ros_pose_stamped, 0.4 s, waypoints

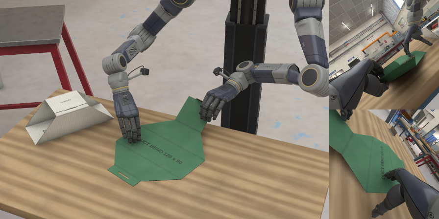R 408 -329 17, 0 -2 -100, 80 60 -2, 96, tips 15 -12 123, 21 106 124, 4 106 125, -13 107 122, -28 104 102. L 338 -78 58, 56 -30 -77, -68 36 -63, 11, tips 16 -37 121, 21 -61 123, 4 -65 124, -12 -64 122, -28 -66 109. Base. Camera 1753 166 1071, -80 -22 -56, -25 97 -2
right_pose: {position: {x: 0.4084, y: -0.3289, z: 0.0170}, orientation: {x: 0.448, y: 0.894, z: -0.011, w: 0.004}}
right_gripper: {position: 0.0960}
right_thumb: {thumb_x: 0.0150, thumb_y: -0.0122, thumb_z: 0.1230}
right_index: {index_x: 0.0211, index_y: 0.1060, index_z: 0.1241}
right_middle: {middle_x: 0.0040, middle_y: 0.1065, middle_z: 0.1254}
right_ring: {ring_x: -0.0125, ring_y: 0.1067, ring_z: 0.1216}
right_little: {little_x: -0.0281, little_y: 0.1044, little_z: 0.1022}
left_pose: {position: {x: 0.3380, y: -0.0776, z: 0.0583}, orientation: {x: -0.486, y: 0.807, z: -0.288, w: 0.174}}
left_gripper: {position: 0.0112}
left_thumb: {thumb_x: 0.0158, thumb_y: -0.0369, thumb_z: 0.1214}
left_index: {index_x: 0.0207, index_y: -0.0611, index_z: 0.1235}
left_middle: {middle_x: 0.0040, middle_y: -0.0651, middle_z: 0.1243}
left_ring: {ring_x: -0.0120, ring_y: -0.0641, ring_z: 0.1215}
left_little: {little_x: -0.0280, little_y: -0.0662, little_z: 0.1094}
base: {forward: 0.0000, left: 0.0000, turn_left: 0.000}

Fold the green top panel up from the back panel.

right_pose: {position: {x: 0.4056, y: -0.3305, z: 0.0057}, orientation: {x: 0.445, y: 0.895, z: -0.032, w: -0.014}}
right_thumb: {thumb_x: 0.0149, thumb_y: -0.0120, thumb_z: 0.1231}
right_index: {index_x: 0.0211, index_y: 0.1056, index_z: 0.1243}
right_middle: {middle_x: 0.0038, middle_y: 0.1009, middle_z: 0.1279}
left_pose: {position: {x: 0.3390, y: -0.0782, z: 0.0581}, orientation: {x: -0.486, y: 0.807, z: -0.287, w: 0.173}}
left_gripper: {position: 0.0000}
left_thumb: {thumb_x: 0.0168, thumb_y: -0.0438, thumb_z: 0.1202}
left_index: {index_x: 0.0206, index_y: -0.0561, index_z: 0.1235}
left_middle: {middle_x: 0.0040, middle_y: -0.0600, middle_z: 0.1243}
left_ring: {ring_x: -0.0120, ring_y: -0.0589, ring_z: 0.1216}
left_little: {little_x: -0.0274, little_y: -0.0608, little_z: 0.1094}
base: {forward: 0.0001, left: 0.0001, turn_left: 0.000}
